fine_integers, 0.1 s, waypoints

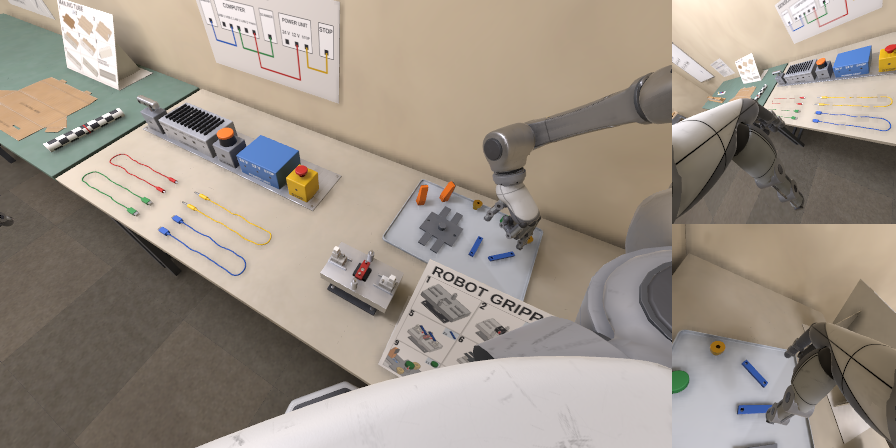R 393 -571 116, 0 0 -100, -98 -18 0, 59, tips 10 -1 134, 16 102 137, 7 47 80, -11 43 71. L 472 398 373, 0 0 -100, -100 0 0, 104, tips 9 10 133, 25 -112 135, 6 -113 135, -11 -113 131. Base. Camera 123 -23 729, 56 -18 -81, -30 -95 0
39337,-57090,11625,-24156,20070,34,5875,1018,-79,13392,1628,10165,13718,708,4667,7969,-1059,4329,7093,47214,39775,37298,22222,-22206,-35,10370,876,994,13308,2488,-11244,13485,649,-11259,13530,-1133,-11323,13129,0,0,0

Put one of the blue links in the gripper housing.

41675,-54685,4125,-27798,14594,21,3850,1433,1597,12442,1640,9116,13172,707,4663,7973,-1065,4396,7044,47245,39789,37273,22226,-22198,-14,10370,876,993,13308,2488,-11244,13485,649,-11259,13530,-1132,-11322,13129,-52,-9,7
